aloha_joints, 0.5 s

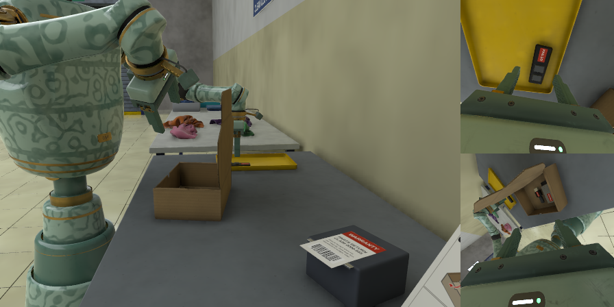R joints 70 52 -57 89 149 -105 69, 478 -209 277, -16 68 -71, -9 -73 -68, 70. L joints 35 55 -39 96 95 -109 79, 441 381 65, 0 -1 -100, 32 -95 1, 67. Torso joints 368. Base. Camera 825 -831 353, -31 92 -23, 95 32 0
[0.611, 0.957, -0.673, 1.673, 1.654, -1.895, 1.386, 0.61, 1.229, 0.908, -0.994, 1.552, 2.604, -1.826, 1.197, 0.64, 0.368, 0.000, 0.000, 0.000]

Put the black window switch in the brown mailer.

[0.562, 0.892, -0.683, 1.581, 1.533, -1.787, 1.297, 0.55, 1.229, 0.908, -0.994, 1.552, 2.604, -1.826, 1.197, 0.64, 0.368, 0.000, 0.000, 0.000]
